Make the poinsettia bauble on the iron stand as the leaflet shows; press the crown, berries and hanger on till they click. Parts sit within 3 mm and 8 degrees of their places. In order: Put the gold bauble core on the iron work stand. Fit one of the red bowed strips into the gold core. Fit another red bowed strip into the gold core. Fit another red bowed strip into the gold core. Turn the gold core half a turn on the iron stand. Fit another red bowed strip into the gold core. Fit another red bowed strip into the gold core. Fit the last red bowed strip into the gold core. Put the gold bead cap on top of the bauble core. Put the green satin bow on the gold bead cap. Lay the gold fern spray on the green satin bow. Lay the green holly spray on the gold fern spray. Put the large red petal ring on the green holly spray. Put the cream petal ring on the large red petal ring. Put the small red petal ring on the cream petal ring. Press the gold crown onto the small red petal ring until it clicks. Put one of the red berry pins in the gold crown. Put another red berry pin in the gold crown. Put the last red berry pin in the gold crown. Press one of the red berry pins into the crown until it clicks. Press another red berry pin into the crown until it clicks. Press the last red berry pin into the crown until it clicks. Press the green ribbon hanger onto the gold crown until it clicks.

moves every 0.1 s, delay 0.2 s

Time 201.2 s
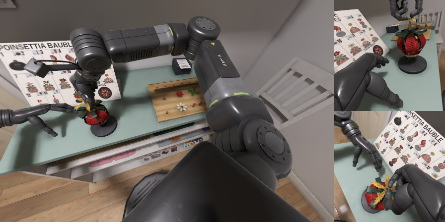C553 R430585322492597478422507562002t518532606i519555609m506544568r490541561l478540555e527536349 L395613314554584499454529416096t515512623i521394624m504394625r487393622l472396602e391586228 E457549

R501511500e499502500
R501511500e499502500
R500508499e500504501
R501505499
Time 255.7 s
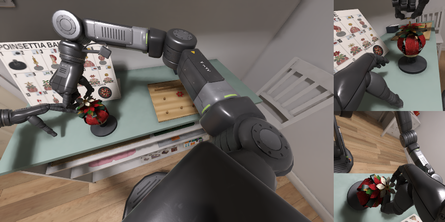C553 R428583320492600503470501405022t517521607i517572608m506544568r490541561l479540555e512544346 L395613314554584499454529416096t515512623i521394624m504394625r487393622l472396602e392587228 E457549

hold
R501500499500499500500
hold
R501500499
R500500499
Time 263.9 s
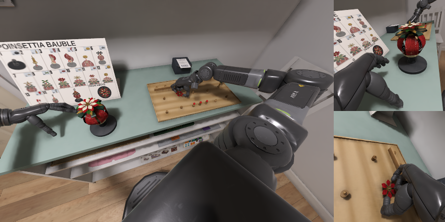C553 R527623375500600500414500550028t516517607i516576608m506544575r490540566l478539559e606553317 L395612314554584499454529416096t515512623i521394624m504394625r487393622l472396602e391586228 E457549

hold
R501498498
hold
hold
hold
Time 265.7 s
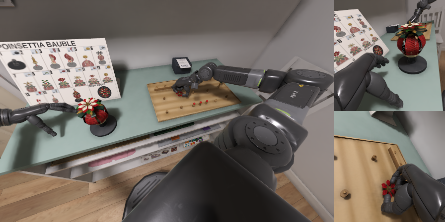C553 R527623375500600500414500550018t517522606i517568607m506544571r490540563l479539557e606553317 L395612314554584499454529416096t515512623i521394624m504394625r487393622l472396602e391586228 E457549

R500494499
R500493499t500502499
R500493499i501496498
R500492499
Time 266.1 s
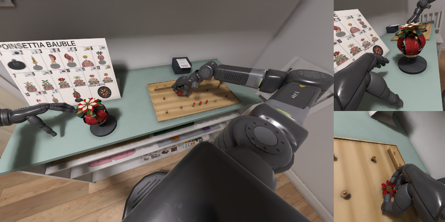C553 R527622375500600500414500550017t517523607i517568608m506544568r490541561l479540555e606553317 L395612314554584499454529416096t515512623i521394624m504394625r487393622l472396602e391586228 E457549

R500491498
R500490498
R500491499
R500494499
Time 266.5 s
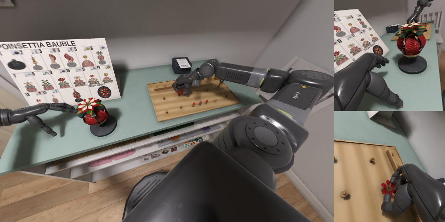C553 R527619375500600500414500550017t517524606i517568608m506544568r490541561l478540555e607553316 L395612314554584499454529416096t515512623i521394624m504394625r487393622l472396602e391586228 E457549

hold
R499498499
hold
R500498499
R499497498
R495495496500498500500
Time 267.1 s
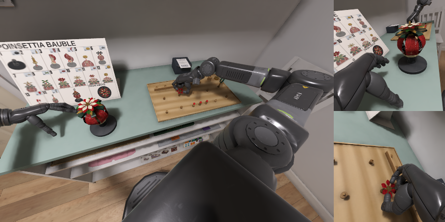C553 R527617375500600500414500550017t517524606i517568608m506544568r490541561l478540555e607553316 L395612314554584499454529416096t515512623i521394624m504394625r487393622l472396602e391586228 E457549

R487491492500494500500
R478486487499490501500
R469482481499487501500
R462478477499485501500
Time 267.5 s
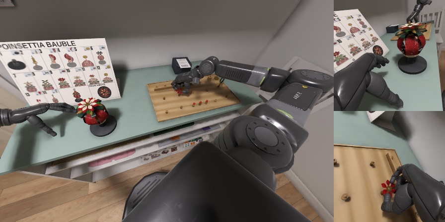C553 R525615374500600500412500547017t517524606i517568608m506544568r490541561l478540555e606553317 L395612314553584499453529416096t515512623i521394624m504394625r487393622l472396602e391586228 E457549

R458477475499485501500
R456476474499485501500
R456477474499486501500
R456478473499486501500e474495525
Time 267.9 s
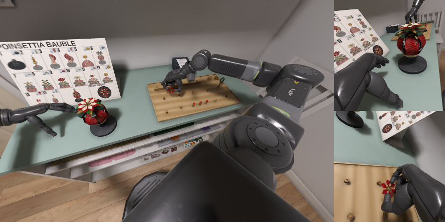C553 R510607366499600498404499529017t517524606i517568608m506544568r490541561l478540555e601553323 L395612314554584499453529416096t515512623i521394624m504394625r487393622l472396602e391586228 E457549

R456478473499486501500e471492526
R456479474499486501500e468489525
R456480474499487501500e464491524
R455479474499487501500
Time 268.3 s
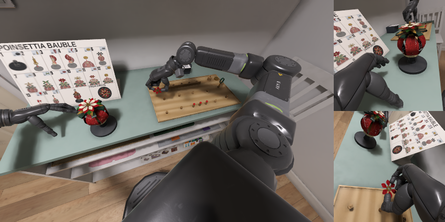C553 R494600357498600497401499511017t517524606i517568608m506544568r490541561l478540555e590551334 L395613314554584499454529416096t515512623i521394624m504394625r487393622l472396602e391586228 E457549

R455480473499487501500
R455480473499486501500
R455482473499486501500
R455483472499486501500e450490514
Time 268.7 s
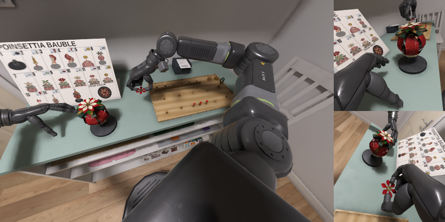C553 R475592346498600495400498492017t517524606i517568608m506544568r490541561l478540555e574547343 L395613314554584499454529416096t515512623i521394624m504394625r487393622l472396602e391586228 E457549

R454484472499486501500e447489511
R454484473499486501500e446489507
R454487473499485501500
R454489472499484501500
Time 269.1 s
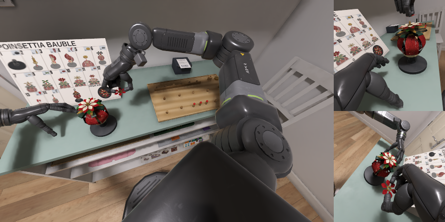C553 R454584334499600493405497469017t517524606i517568608m506544568r490541561l478540555e554543349 L395612314553584499453529416096t515512623i521394624m504394625r487393622l472396602e391586228 E457549

R459497474499485500500
R466500480499486501500
R479505487499490501500
R490507494e486503498
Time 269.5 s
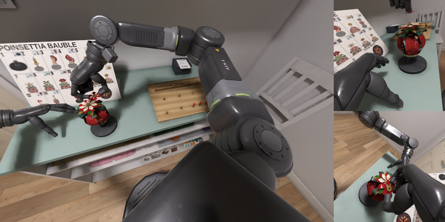C553 R435581323500600491414496449017t517524606i517568608m506544568r490541561l478540555e531542350 L395613314554584499454529416096t515512623i521394624m504394625r487393622l472396602e391587228 E457549

R498507498
hold
hold
hold
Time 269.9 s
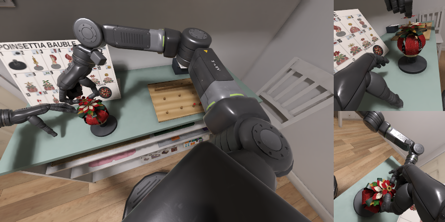C553 R429583320501600490419495442017t517524606i517568608m506544568r490541561l478540555e524543349 L395613314554584499453529416096t515512623i521394624m504394625r487393622l472396602e392587228 E457549

hold
hold
hold
R502500500
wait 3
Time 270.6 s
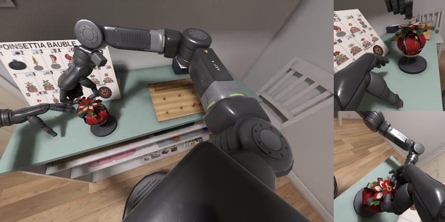C553 R430584320500600490419495442017t517524606i517568608m506544568r490541561l478540555e524544349 L395613314554584499454529416096t515512623i521394624m504394625r487393622l472396602e391586228 E457549

R501499498501500500500
R501499498502500501500
hold
R501500500501500500500
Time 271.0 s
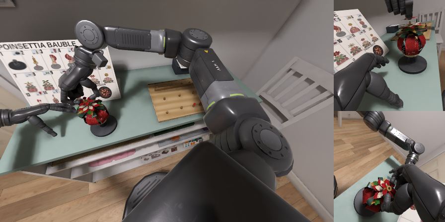C553 R430584320500600491419495442017t517524606i517568608m506544568r490541561l478540555e524544349 L395613314554584499454529416096t515512623i521394624m504394625r487393622l472396602e391586228 E457549

R501502500
R501503499
R501504499
R501504499
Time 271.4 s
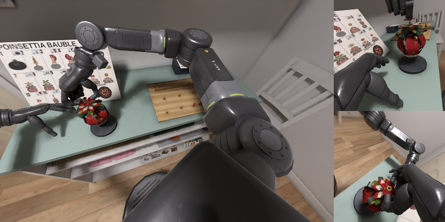C553 R430585320500600492419496442017t517524606i517568608m506544568r490541561l478540555e524543349 L395613314554584499454529416096t515512623i521394624m504394625r487393622l472396602e391586228 E457549

R501504499
R501503499
hold
hold
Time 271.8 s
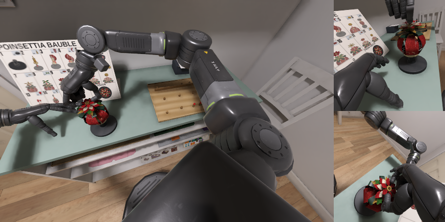C553 R430587320500600492419496442017t517524606i517568608m506544568r490541561l478540555e524545349 L395613314554584499454529416096t515512623i521394624m504394625r487393622l472396602e391586228 E457549

hold
Ri500497499
Rt499498500i499502499m500500503r500500502l500500502
Rt499495501i499507500m500500505r500499505l500499504
Rt498494501i499509500m500500505
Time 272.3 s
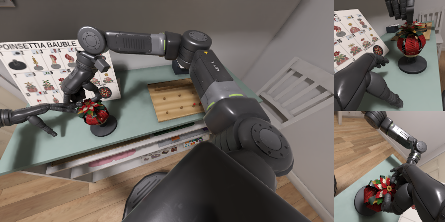C553 R430587320500600492419496442017t517524606i517568608m506544568r490541561l478540555e525545349 L395613314554584499454529416096t515512623i521394624m504394625r487393622l472396602e391586228 E457549

Rt500495500i499508500r500500502l501499503
Rr500500501
Ri500501499
Ri500499500
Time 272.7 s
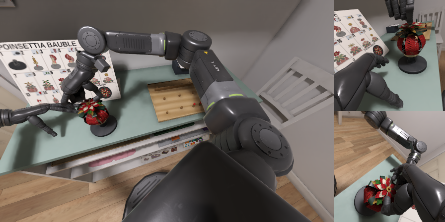C553 R430587320500600492419496442028t516518607i516577608m506543574r490540565l479539559e525545349 L395613314554584499454529416096t515512623i521394624m504394625r487393622l472396602e391586228 E457549

hold
R501499500
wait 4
R501498499
R501495499
R501491499
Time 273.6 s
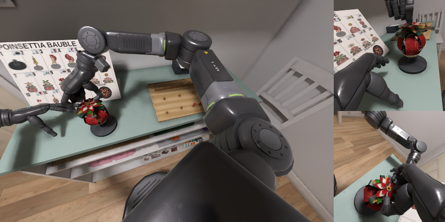C553 R430587320500600492419496442028t516517607i516576608m506544574r490540566l479539560e525545349 L395613314554584499454529416096t515512623i521394624m504394625r487393622l472396602e391586228 E457549

R501487500
R501487499
R501489499
R501493499
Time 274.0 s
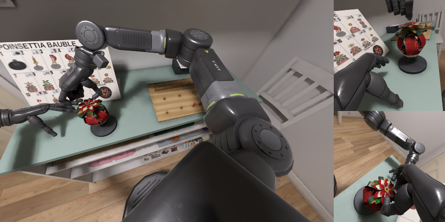C553 R430583320500600492419495442028t516517607i516576608m506544574r490540566l479539560e525544349 L395613314554584499454529416096t515512623i521394624m504394625r487393622l472396602e391586228 E457549

hold
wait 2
Rt500500501i500501502m500500501
Rt501496508i500507510m499501512
Rt503487515i502518516m499510532
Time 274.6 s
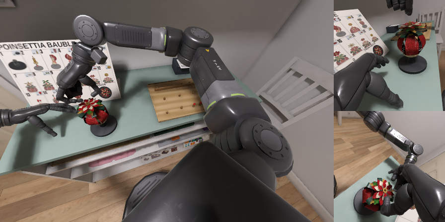C553 R430581320500600492419496442028t516517607i516577608m506544574r490540566l479539560e525543349 L395613314554584499454529416096t515512623i521394624m504394625r487393622l472396602e391586228 E457549

Rt498477515i505524513m499539546
Rt498477508i507519506m501559537
Ri503509500m501543518
Ri503503500m501525502
